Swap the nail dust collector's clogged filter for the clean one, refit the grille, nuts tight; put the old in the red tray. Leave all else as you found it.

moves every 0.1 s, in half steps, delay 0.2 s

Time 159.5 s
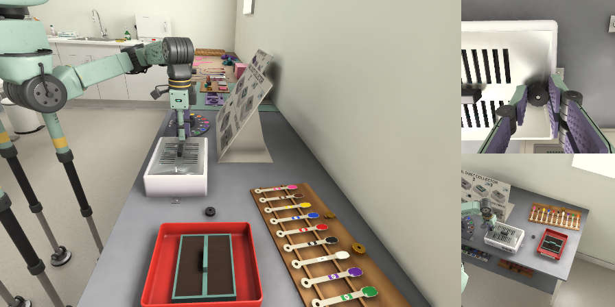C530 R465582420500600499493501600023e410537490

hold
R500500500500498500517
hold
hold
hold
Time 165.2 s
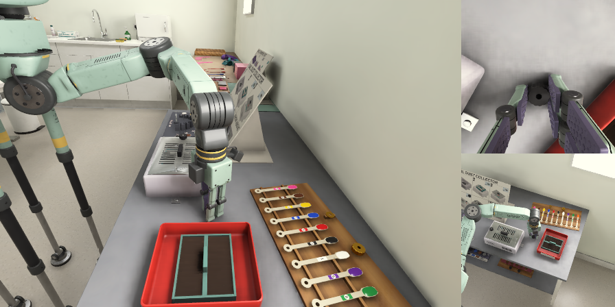C530 R493599354500600500563500422024e449527433

R494440506500480500500
R486430510500470500500e488476514
R476428518500468500500e486484526
R466432528500466500500e487490536
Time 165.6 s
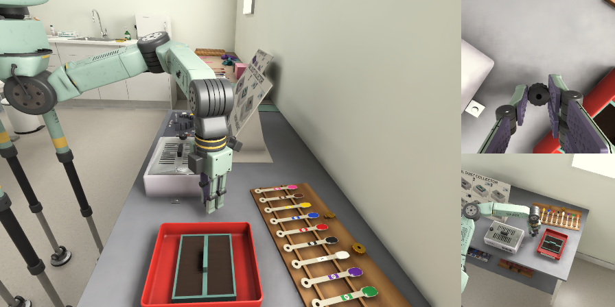C530 R492592355500600499569499428024e447523433

R456442535502466502500e483492544
R451450541502466502500e477486548
R445464545500464502500e477498554
R441474547500464502500e475502558
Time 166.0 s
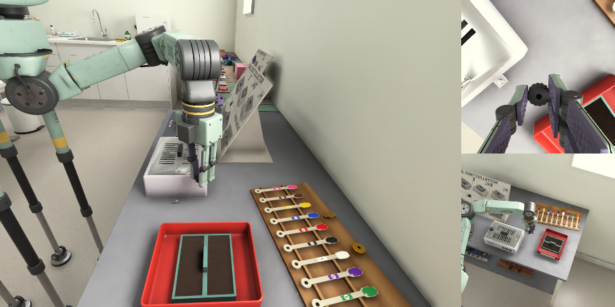C530 R485577360501600499585499447024e444520441

R441492547500466502500e471498556
R447510543500470502500
R466526526500480502500
R486532510500490502500
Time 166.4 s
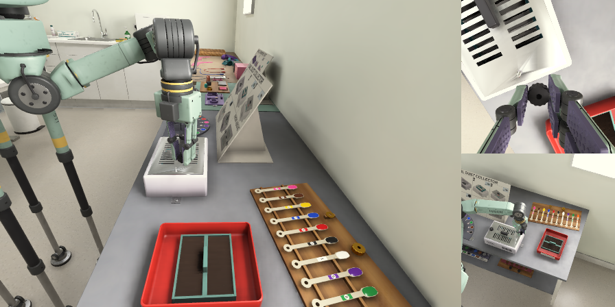C530 R473571370501600499596499471024e438518454

R498522502
hold
hold
hold
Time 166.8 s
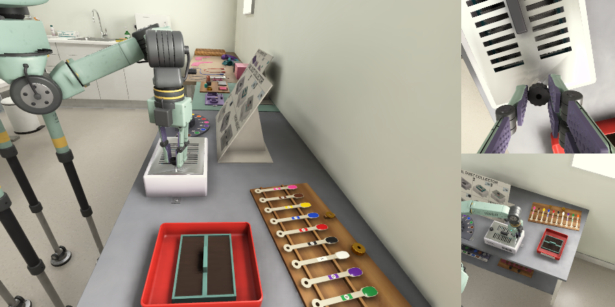C530 R469576374500600500598499480024e435519458

R500506498
R500510498
R500510500
R500508500
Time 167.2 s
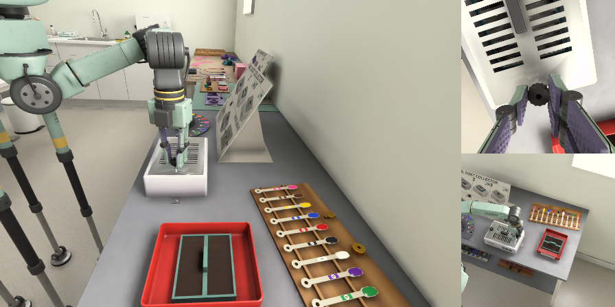C530 R469577374500600499598499480024e436519458

R500510500
R500510500
R500510500
R500508500
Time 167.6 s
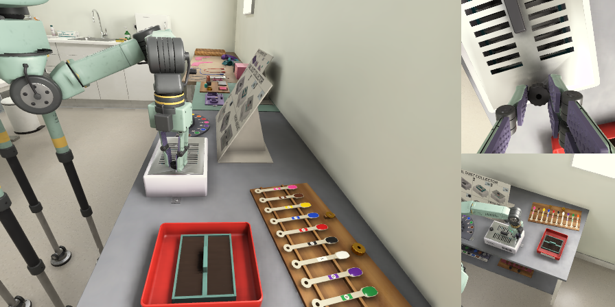C530 R469579374500600499598499480024e436520458

hold
hold
R500502500502508502500
R500502500502520502500
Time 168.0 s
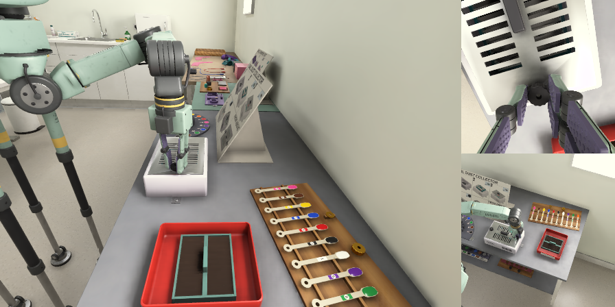C530 R469580374501600499598499480024e436521458

R500502502500548500500
R500502502500578500500
R500502502500600500500
R498502502500608500500e512538500
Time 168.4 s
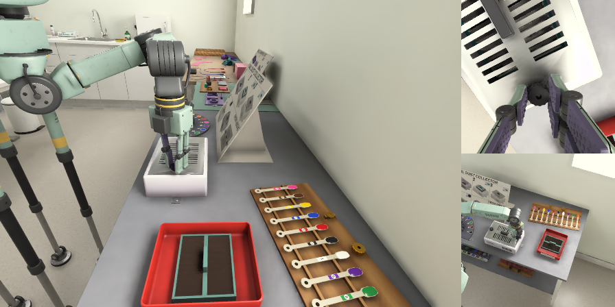C530 R469580374500600500590500455024e437522458

R498502502500612500500
R498502502500610500500
R498502502500612500500
R500502502500612500500
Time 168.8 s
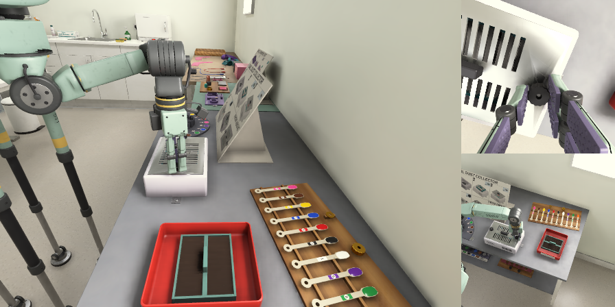C530 R469580374500600500530500405024e439529459

R500502502502612500500
R500502504502610500500e500500500
R500502504500610500500
R500502504502612500500
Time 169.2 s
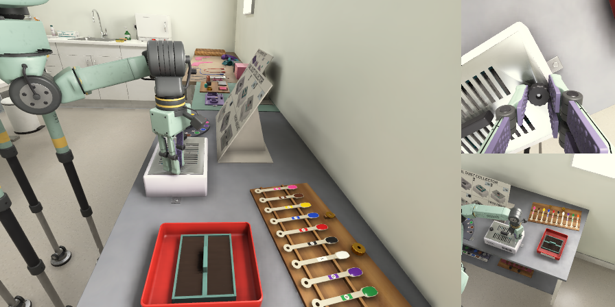C530 R469580374500600500450500413024e440535458

R500502504502610500500e498490500
R500502504502610500500
R500502504502614500500
R500502504502610500500e498496502
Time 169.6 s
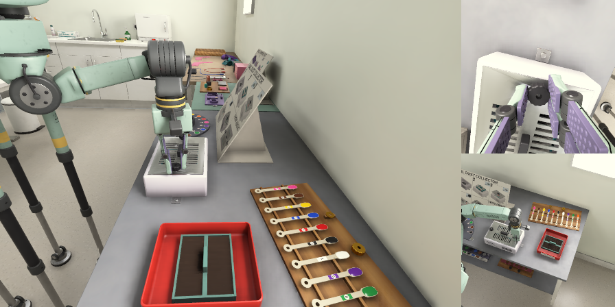C530 R469581373500600499402500479024e440534458

R500502504502610500500e496484500
R500502504502612500500
R500502504502612500500e502508500
R500502502500610498500e496488502
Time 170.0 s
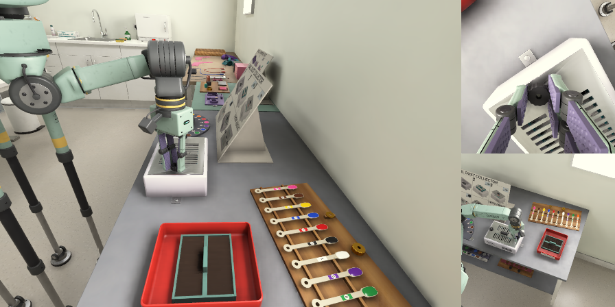C530 R469581373500600499419500559023e440534458

R500502502500612498500
R500502502500614500500
R500502502500612500500e498494500
R500502502500612498500
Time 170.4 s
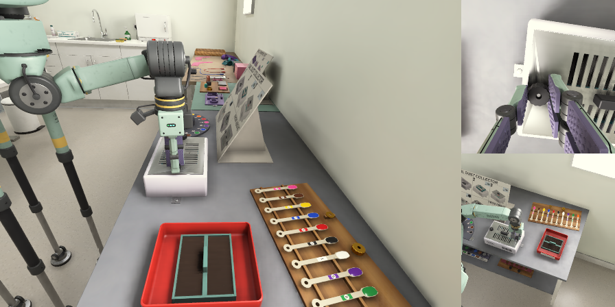C530 R469581373500600500478500598023e440534458

R500502502500610498500e502510500
R500502502500602500500
R500502502500566500500
R500502502502524500500
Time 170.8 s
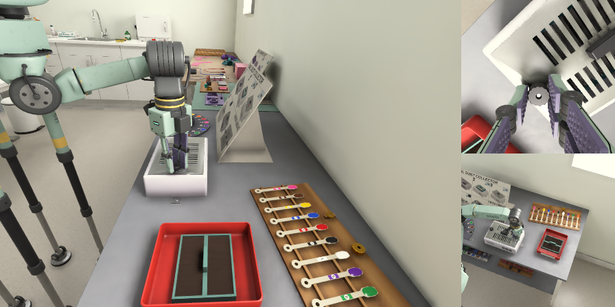C530 R469581374500600500565500576023e441535458

hold
hold
R500502500500476500510
R500502500500450500508
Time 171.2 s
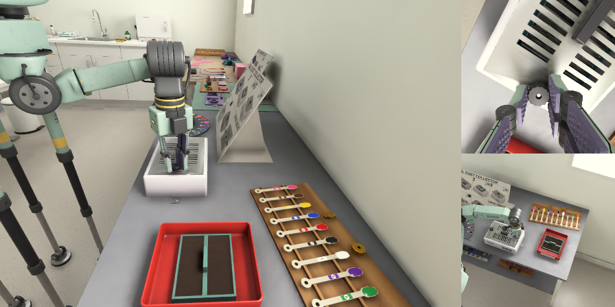C530 R469581374500600500579500561023e441537458

R500502500500422500500
R500500500500404500500
R500500500500394500500
R500500502500392500500
